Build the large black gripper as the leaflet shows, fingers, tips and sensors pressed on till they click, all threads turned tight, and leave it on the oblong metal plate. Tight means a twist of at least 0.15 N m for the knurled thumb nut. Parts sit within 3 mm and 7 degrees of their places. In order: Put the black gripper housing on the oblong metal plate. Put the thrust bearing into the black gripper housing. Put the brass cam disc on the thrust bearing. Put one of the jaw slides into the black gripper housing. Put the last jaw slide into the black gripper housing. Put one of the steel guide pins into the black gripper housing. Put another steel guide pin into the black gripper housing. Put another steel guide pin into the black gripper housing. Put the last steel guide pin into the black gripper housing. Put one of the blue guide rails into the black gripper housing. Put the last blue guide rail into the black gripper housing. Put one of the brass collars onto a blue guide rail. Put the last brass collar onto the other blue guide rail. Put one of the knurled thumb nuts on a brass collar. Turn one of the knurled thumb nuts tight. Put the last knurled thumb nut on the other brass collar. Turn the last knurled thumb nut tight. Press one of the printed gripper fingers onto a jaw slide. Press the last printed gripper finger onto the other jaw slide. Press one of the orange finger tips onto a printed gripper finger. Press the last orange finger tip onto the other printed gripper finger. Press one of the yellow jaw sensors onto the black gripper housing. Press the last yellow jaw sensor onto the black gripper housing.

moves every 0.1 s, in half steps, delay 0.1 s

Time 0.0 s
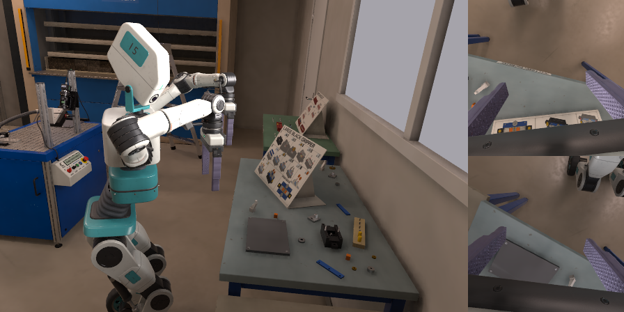C520 R486614508500600500469500595128e435561454 L495607607500600500469500595128e442552658

hold
R500496500 L500496500
R500484500e500484500 L500484500e500484500
R500468500e500466500 L500468500e500466500
R500456500e500456500 L500454500e500456500
R500448500e499452503 L500448500e499454498
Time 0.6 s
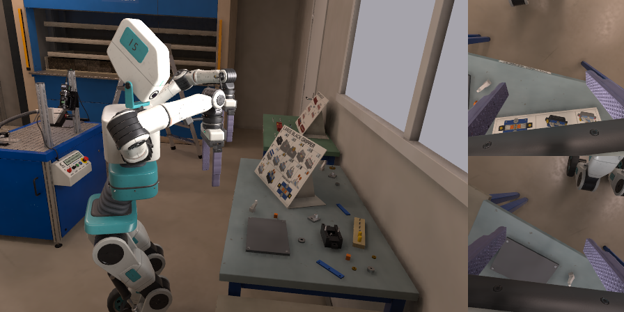C520 R486608508500600500469500595128e435555454 L495600607500600500469500595128e441546658

R500450500e499454503 L500450500e499456498
R500458500e500460500 L500458500e500460500
R500462500e500462500 L500462500e500460500
R500462500e500462500 L500462500e500460500
R500460500e500460500 L500462500e500460500
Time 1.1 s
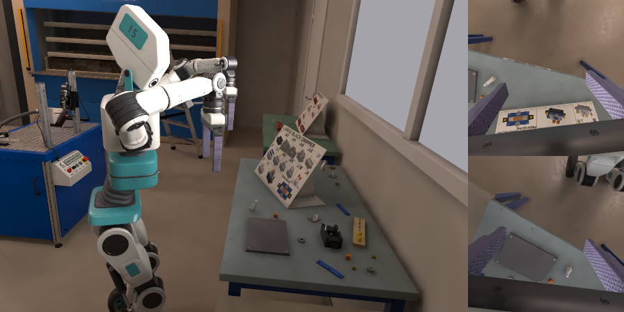C520 R486596508500600500469500595128e435543454 L495588607500600500469500595128e441534658

R500464500e500462500 L500464500e501462502
R500474500e503468497 L500474500e502464504
Re503484497 L500488500
hold
R500500500
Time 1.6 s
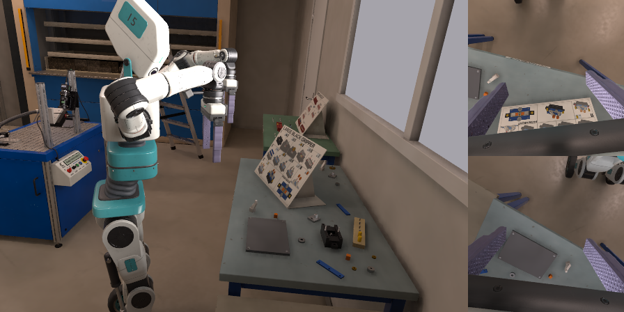C520 R486590508500600500469500595128e435537453 L495583607500600500469500595128e442527658

hold
hold
B501500500
B508500499
B522500498
B538500497
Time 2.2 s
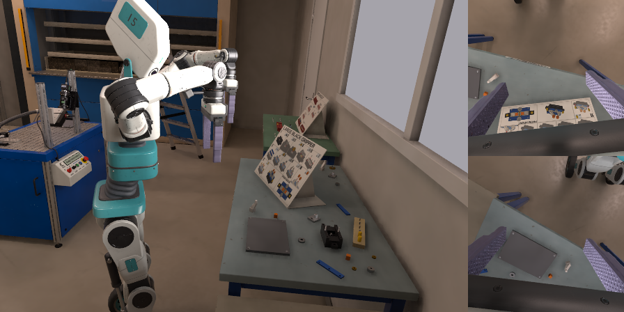C520 R489590508501600500470500595128e439537455 L498582607500600500470500595128e446527659

B549500496
B555500495
B555500495
B550500496
B541499497
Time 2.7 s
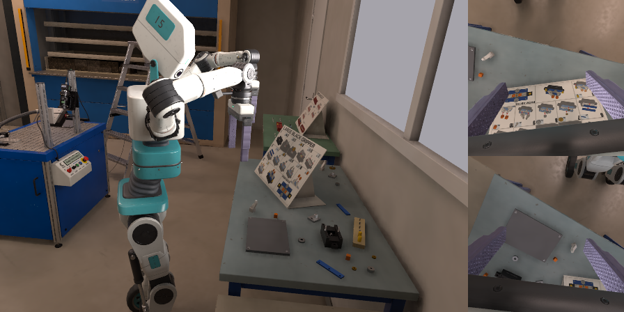C520 R516590516500600500471500596128e464537462 L527583615500600500471500596128e474527667

B527499497
B512500498
B508500492
B517500478
L504502498 B533499461
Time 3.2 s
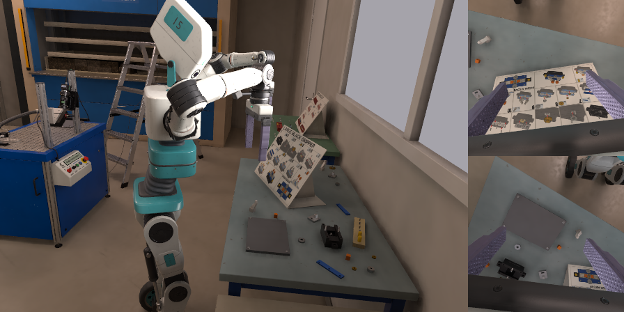C520 R522590516500600500473500596128e470537464 L535582615500600500473500596128e487527668

R509504500 B547498447
B556497438
R501500497 B558497435
R498500497 B556497437
B550497443
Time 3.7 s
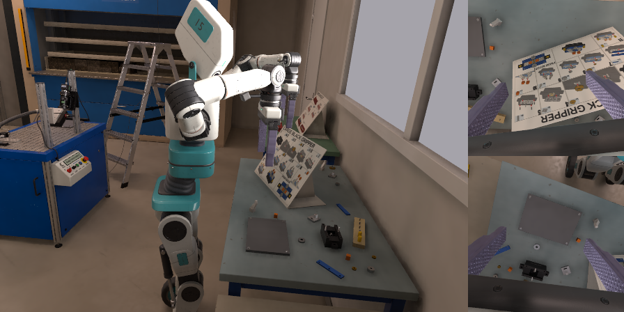C520 R532590502500600500495500600128e470537462 L567583595500600500495500600128e533527657

B540498454
B527499469
R497498503 B512500485
B501500493
B496500489
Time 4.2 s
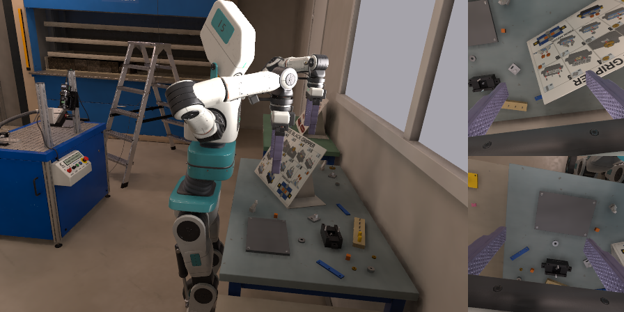C520 R537590493500600500507500600128e469537462 L583583581499600500508500600128e552527649

L499498501 B495500478
L501500499 B494500466
B493500457
B491501449
R497500500 L498500499 B489501441
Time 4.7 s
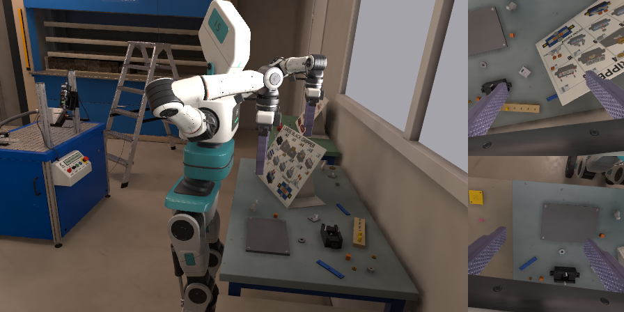C520 R521590486500600500519500598128e448537464 L577583569500600500519500598128e556527638

R497500500 L498500499 B488501434
B488501429
B487501425
R500498500 B486501423
B485501422
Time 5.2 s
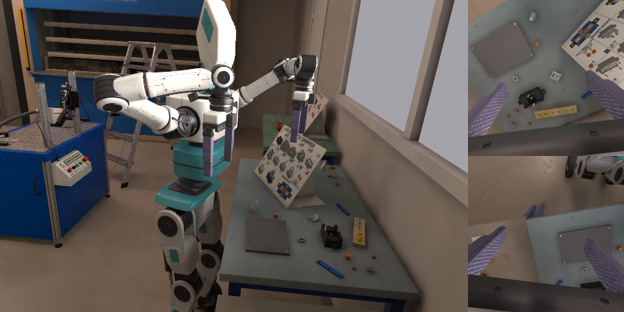C520 R485590479500600500544500590128e407537477 L561583543500600500544500590128e558528615

B486501422
B486501424
B487501427
L500500500 B487501432
B489500438
